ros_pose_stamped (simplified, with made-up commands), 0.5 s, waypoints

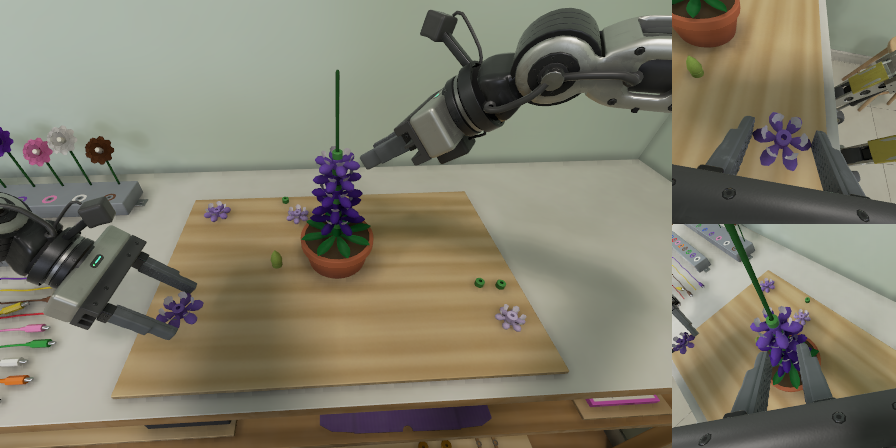R 489 -145 241, 51 54 -67, 72 -69 0, 27. L 407 145 88, -17 -72 -67, -97 23 0, 60. Base. Head -11 42. Camera 122 -16 461, 73 -14 -67, -19 -98 0
right_pose: {position: {x: 0.4890, y: -0.1451, z: 0.2412}, orientation: {x: -0.839, y: -0.360, z: -0.376, w: 0.161}}
right_gripper: {position: 0.0273}
left_pose: {position: {x: 0.4068, y: 0.1452, z: 0.0882}, orientation: {x: 0.568, y: -0.716, z: 0.253, w: 0.317}}
left_gripper: {position: 0.0596}
base: {forward: 0.0000, left: 0.0000, turn_left: 0.000}
head: {pan: -0.194, tilt: 0.734}

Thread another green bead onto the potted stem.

right_pose: {position: {x: 0.4546, y: -0.2304, z: 0.1753}, orientation: {x: -0.847, y: -0.344, z: -0.376, w: 0.152}}
left_pose: {position: {x: 0.4287, y: 0.0791, z: 0.1879}, orientation: {x: 0.601, y: -0.689, z: 0.267, w: 0.304}}
left_gripper: {position: 0.0586}
base: {forward: 0.0000, left: 0.0001, turn_left: 0.000}
